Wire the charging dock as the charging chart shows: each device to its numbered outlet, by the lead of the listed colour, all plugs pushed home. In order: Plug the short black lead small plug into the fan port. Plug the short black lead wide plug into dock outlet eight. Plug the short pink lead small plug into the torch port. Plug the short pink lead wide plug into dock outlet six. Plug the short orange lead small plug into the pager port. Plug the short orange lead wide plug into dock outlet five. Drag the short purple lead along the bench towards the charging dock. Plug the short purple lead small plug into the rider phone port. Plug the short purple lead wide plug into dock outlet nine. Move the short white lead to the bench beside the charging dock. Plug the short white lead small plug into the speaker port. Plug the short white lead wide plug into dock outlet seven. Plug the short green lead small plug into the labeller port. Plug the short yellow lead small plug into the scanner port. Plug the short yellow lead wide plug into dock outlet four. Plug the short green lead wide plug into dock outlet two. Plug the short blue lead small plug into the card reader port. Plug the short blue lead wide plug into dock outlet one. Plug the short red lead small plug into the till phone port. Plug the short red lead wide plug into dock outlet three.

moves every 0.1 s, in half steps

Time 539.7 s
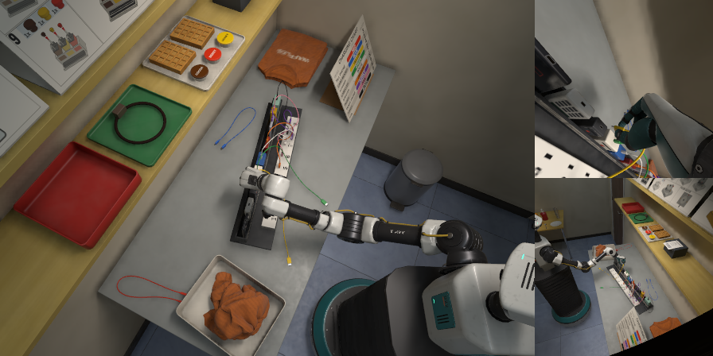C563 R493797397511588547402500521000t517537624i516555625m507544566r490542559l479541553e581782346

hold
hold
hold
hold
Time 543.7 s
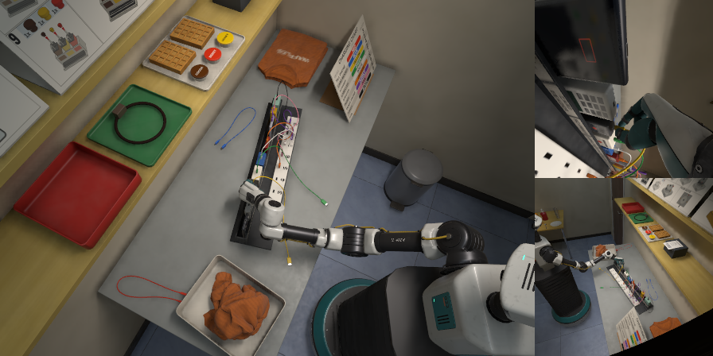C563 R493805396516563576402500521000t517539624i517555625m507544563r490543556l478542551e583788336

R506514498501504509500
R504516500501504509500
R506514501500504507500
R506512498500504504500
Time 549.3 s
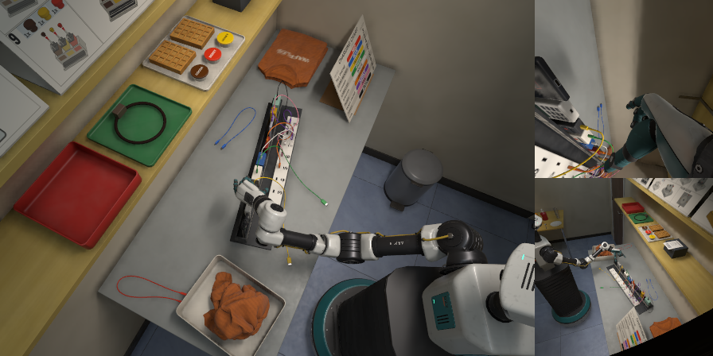C563 R491782386515563576404492526072t515488623i515605624m506543574r490540566l479539559e577784329

R531514464463500512500t500516501i500482497
R548514441446500515500i500483497
R561506428439496515500t500511498i500488494
R572498412435488513500t500507494i501488485
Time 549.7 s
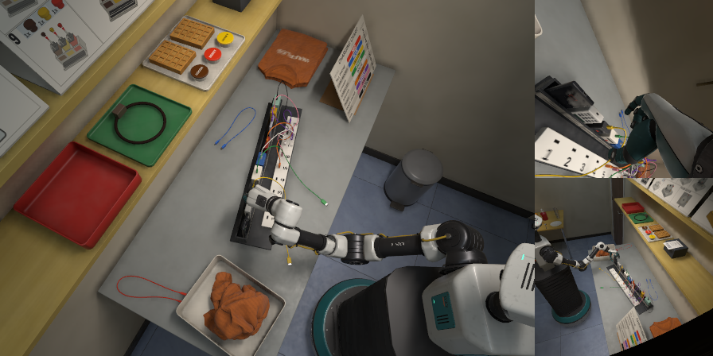C563 R501785373505588548404491527046t515504623i515586620m506543574r490540566l479539559e583789329

R579496405437478509500t500510487i501488486
R584500397441466504500t501510485i502490490
R582512398450458499500t501511487i501491497
R573542406455452493500t501511493i500495500
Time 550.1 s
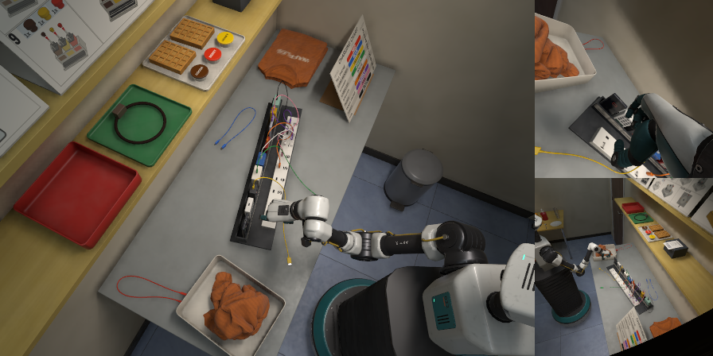C563 R516788352496599513400495506025t516517608i517571608m506543574r490540566l479539559e593797334

R562574418458452489500t501510498i501495500
R549604436456460487500t500500499i501497499
R537618450455472488500t500501499i501493498m501500498r500500498l500500498
R528618466451486491500t500499500i500499500m501500500r499500500l500500501
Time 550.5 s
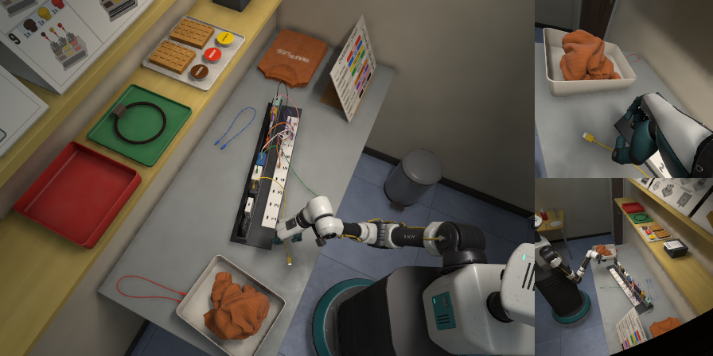C563 R525808339504599484402501482018t517522606i518566607m506543573r490540565l479539558e612802347

R522610472450496492500t500502500r500500501l500500501
R519588478455504493500i500501501r500500501l500500501
R515568483464506495500t500505498i500496498m500500498r500500498l500500498
R509536492477506498500t500502500i500499500m499500500r500500499l501500500
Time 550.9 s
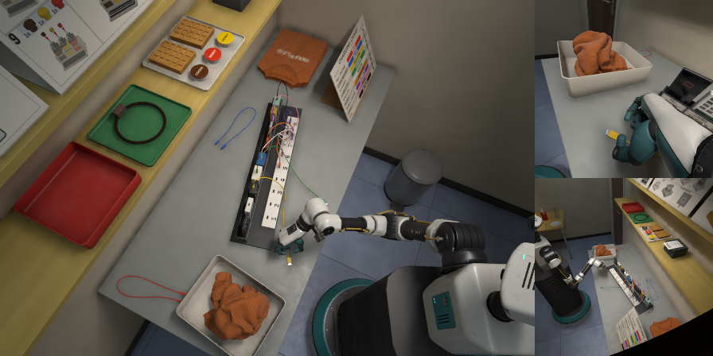C563 R529824334508590457402500483014t517525605i518565606m507543573r490540565l478539559e625803355

Ri500502501r500500501
Rl500500501
Rr500500501
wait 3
R499498498
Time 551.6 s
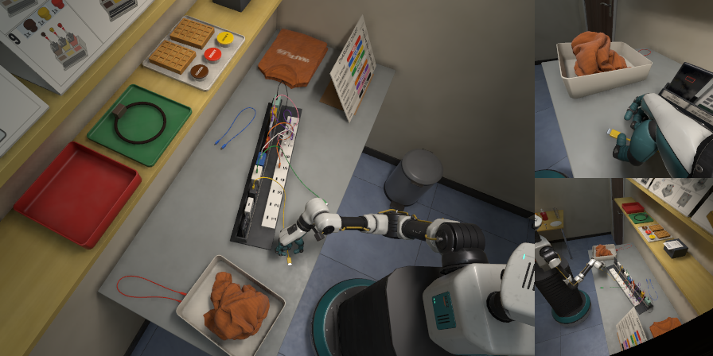C563 R529825334507589455401500484015t517526606i518568608m506543574r490540566l478539559e627802356

R499500498
hold
hold
hold
R501516494500502500500
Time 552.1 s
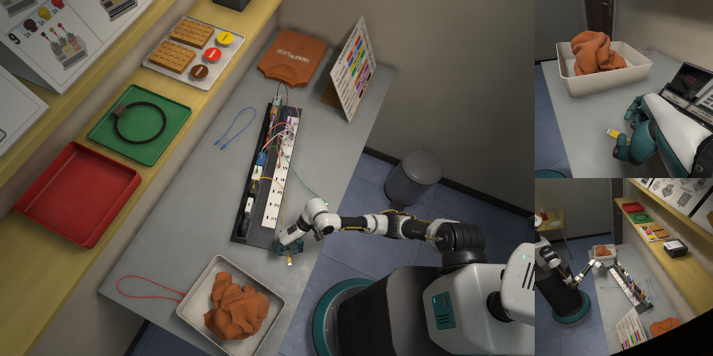C563 R529826334507589455401500484015t517526606i518568608m506543574r490540566l478539559e627802356

R502536489500504500500
R503548486500504500500
R501546487501504502500
R502538492
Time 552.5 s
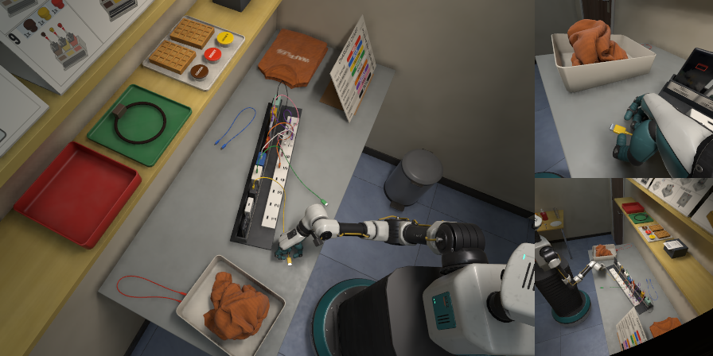C563 R529835332506589455401500487015t517526606i518568608m506543574r490540566l478539559e629805351

R502530496
hold
R501504497
hold
